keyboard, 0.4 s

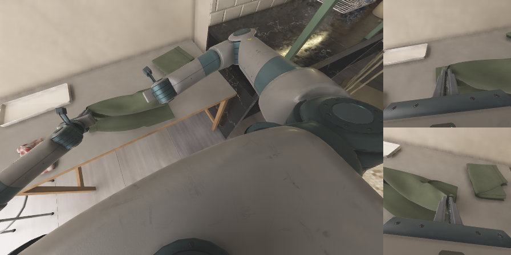R -194 535 459, -38 71 59, 84 0 54, 9. L -557 586 364, -37 53 76, 90 0 44, 6. Base. Head -28 65. Camera 686, 0 91 42, 100 0 0

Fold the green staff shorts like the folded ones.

R> a24 r41 w47 q7 x4 L> a12 r20 w22 i3 e2 j2
